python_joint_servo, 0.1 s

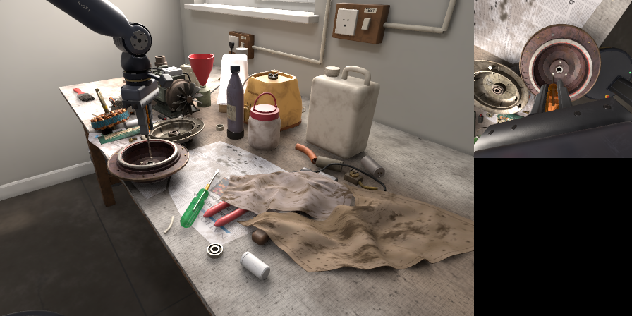R joints -5 56 73 0 50 -130, 585 47 130, 0 0 -100, -71 -71 0, 19. Torso joints 570. Base. Camera 348 -702 461, 50 71 -49, 82 -58 0
arm.servo_j([-0.087, 0.984, 1.282, 0.004, 0.875, -2.270])
arm.gripper.move(0.019)
torso.move(0.570)
base.move(0.000, 0.000, 0.000)

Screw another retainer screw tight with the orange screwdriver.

arm.servo_j([-0.088, 0.983, 1.282, 0.003, 0.872, -2.767])
arm.gripper.move(0.000)
